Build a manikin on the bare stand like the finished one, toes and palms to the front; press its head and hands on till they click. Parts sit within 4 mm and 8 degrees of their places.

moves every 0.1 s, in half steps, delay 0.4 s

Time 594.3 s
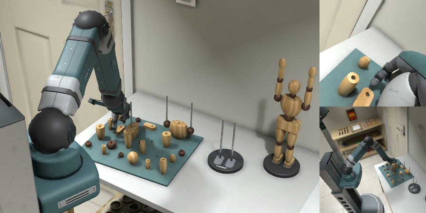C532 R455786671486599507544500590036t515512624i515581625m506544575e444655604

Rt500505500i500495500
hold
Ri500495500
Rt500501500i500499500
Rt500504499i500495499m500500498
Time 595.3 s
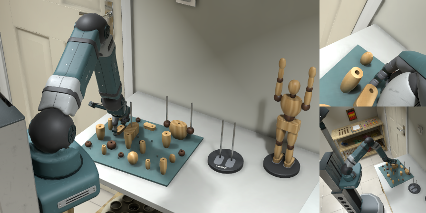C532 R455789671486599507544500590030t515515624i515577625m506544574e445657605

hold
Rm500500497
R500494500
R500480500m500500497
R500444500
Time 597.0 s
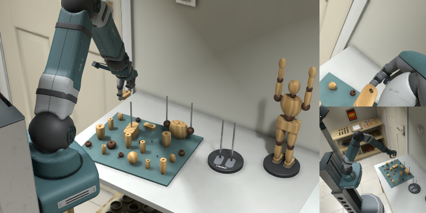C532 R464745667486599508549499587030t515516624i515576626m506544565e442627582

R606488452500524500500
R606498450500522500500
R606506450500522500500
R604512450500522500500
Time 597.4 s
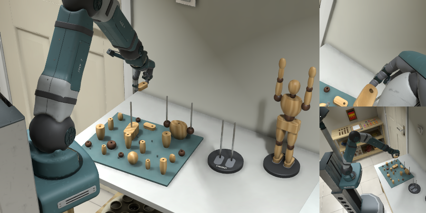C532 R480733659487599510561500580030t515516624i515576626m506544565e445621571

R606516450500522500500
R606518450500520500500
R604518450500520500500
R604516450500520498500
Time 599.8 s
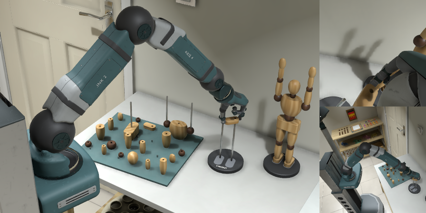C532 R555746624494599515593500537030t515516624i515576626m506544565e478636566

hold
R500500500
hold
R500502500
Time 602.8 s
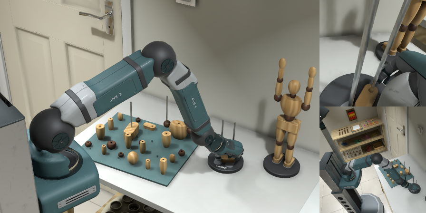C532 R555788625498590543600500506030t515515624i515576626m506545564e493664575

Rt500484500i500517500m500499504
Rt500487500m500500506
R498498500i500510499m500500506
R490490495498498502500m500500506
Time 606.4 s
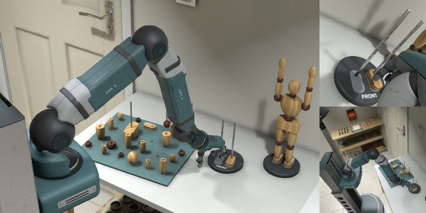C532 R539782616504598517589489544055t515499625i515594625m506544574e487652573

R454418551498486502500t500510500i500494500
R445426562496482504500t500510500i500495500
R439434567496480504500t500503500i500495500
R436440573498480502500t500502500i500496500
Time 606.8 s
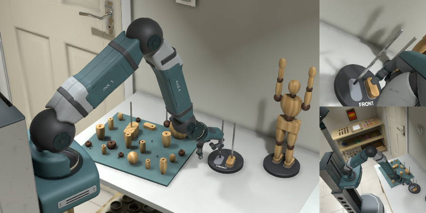C532 R537773619504599516588489547040t515508625i515583625m506544574e484646572

R434446577498480502500i500498500
R432450577496478502500t500506499i500494499m500500499
R430452577496478502500t500502500i500498500m500499500
R428454581496478502500t501507499i501493499m500500498
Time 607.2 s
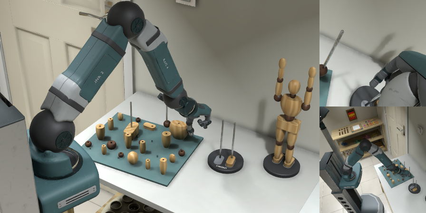C532 R526758631500599514581492558029t515517625i515576625m506544574e472635572

R425458582496478502500t500499500i500502500m500500501
R423466582496478502500
R423472582496478502500i499504501
R425490582496480502500
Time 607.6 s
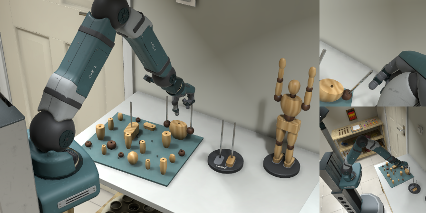C532 R512748646497599511571494570023t515520624i515572625m506543574e462629574

R428514579496480502500
R439550565496484502500
R454582549498488502500
R470602530
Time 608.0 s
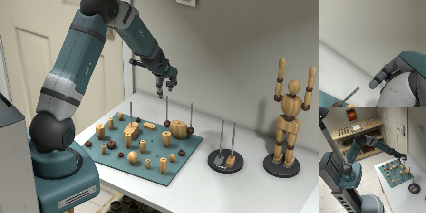C532 R497741663495600507559497581025t515520624i515574625m506543574e455628578

R481608519502496500500
R487612511
R493608508500498500500
R496600502
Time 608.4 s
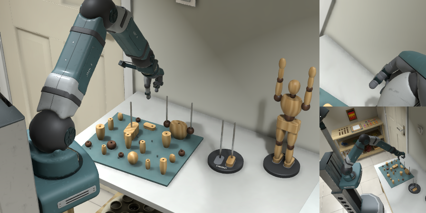C532 R486753675493600504551500586025t515519624i515575626m506543574e453637588

R498580500
R500546500
hold
hold
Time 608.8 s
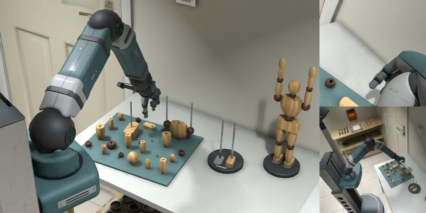C532 R484776678493600503549501587025t515519624i515575626m506543574e455651599

R500500498
Rt500505500i500494500
R500510498
R502520498t500505500i500493500
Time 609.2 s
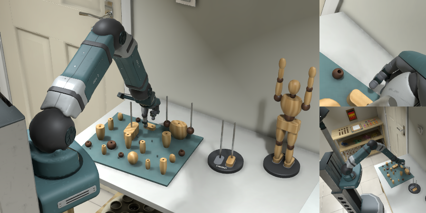C532 R484784678493600504549500587025t515519624i515575626m506543574e457660602

R502524500t500504500i500493500
R500520500t500504500i500493500
R500512500t500504500i501493500
Rt500504500i501493500
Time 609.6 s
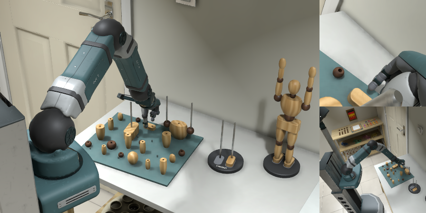C532 R484785677493600504549500587019t515523624i515570626m506543574e457660603

Rt500502499i500495498m500500499
Rt501507498i501493497m500500497
hold
Rt501509498i501493498m500500497
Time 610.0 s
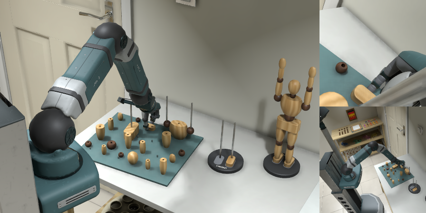C532 R484789677493600504549500587012t515526625i515563626m506543574e458663604

Rm500500497
hold
R500498498t500507499m500500497
R500492498
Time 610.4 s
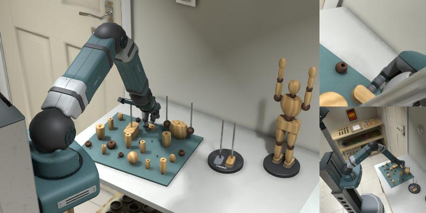C532 R484789677493600504549500587012t515526624i516562625m506544572e458663604

R500478500m500500497
R500444500
R500410500m500500497
R502390498
R504388494
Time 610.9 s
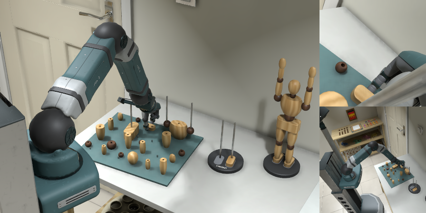C532 R484788677493600504549500587012t515526624i515562625m506544568e458663604

R513392491500502500500
R523392484500506500500
R538402473500508500500
R551412464498512500500
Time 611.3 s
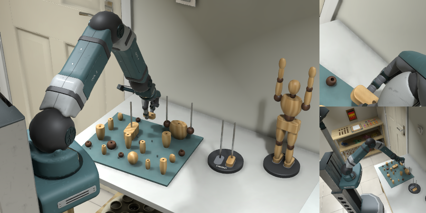C532 R484772677493600504549500587012t515526624i515562625m507544565e455651598

R566428455498514500500
R576444446500518500500
R585464438500520500500
R591480437498520500500
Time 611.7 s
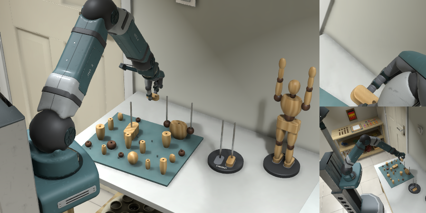C532 R489751674494600505552499585012t515526624i515562625m507544565e453637588

R593494435498520500500
R595504433500520500500
R593508433500520500500
R593510433500520500500
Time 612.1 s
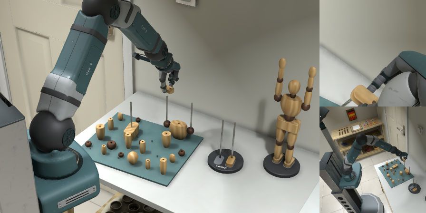C532 R503738663494600506562500578012t515526624i515562625m507544565e456629578

R595510433500520500500
R593512433500520500500
R589514435500518500500
R579516442500516500500
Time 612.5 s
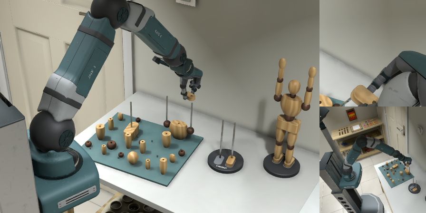C532 R522738650494600506573500569012t515526624i515562625m507544565e463629573

R549516464500510498500
R519518483
R504510496
hold
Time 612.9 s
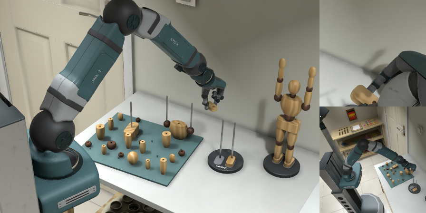C532 R541741637495600506582500557012t515526624i515562625m507544565e471632569

R502500498
hold
Rt501508498m500501500
R498504500
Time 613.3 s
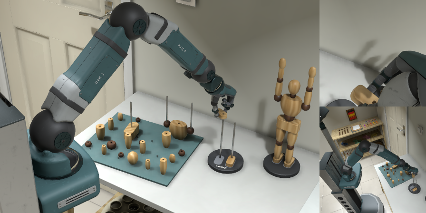C532 R547744632496600507584500554012t515526624i515562625m507544565e474634569

R498508502
R498510502
R500512502
R502510500
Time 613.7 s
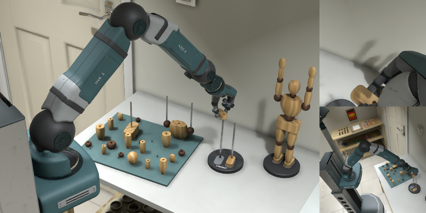C532 R547744632496600507584500554012t515527624i515562625m507544565e474634569

R502508500
R502508500
R500510500
R500508500
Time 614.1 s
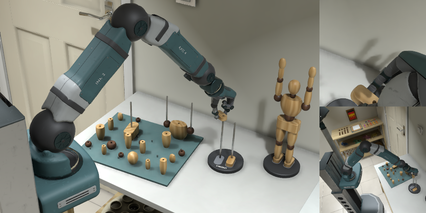C532 R547746633496600507584500554012t515527624i515562625m507545565e475635569

hold
hold
hold
R498512500496494498500
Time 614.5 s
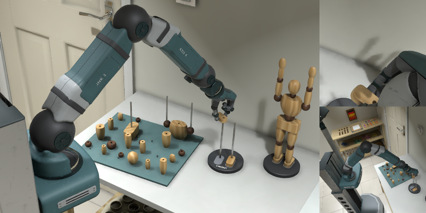C532 R547748633496600507584500554012t515527624i515562625m507545565e476636570

R498524502490486495500
R496520502487478491500
R496508502485472487500
R494500500485470485500
R494500502485470485500
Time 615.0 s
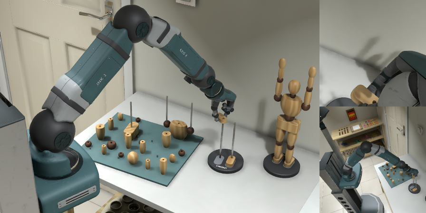C532 R547749632497600506583500555012t515527624i515562625m507545565e476637570

R494500502485470483500
R494500500485470483500
R492500497487470483500
R492500497487470481500
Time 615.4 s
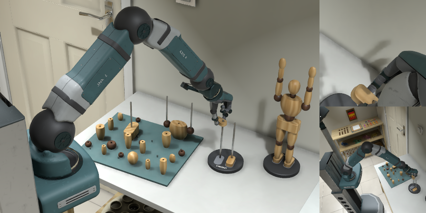C532 R546752632505600496572500569012t516527624i515562625m507545565e477638572

R494500498488472479500
R494500500490472479500
R494502498492474479500
R494506498491478481500
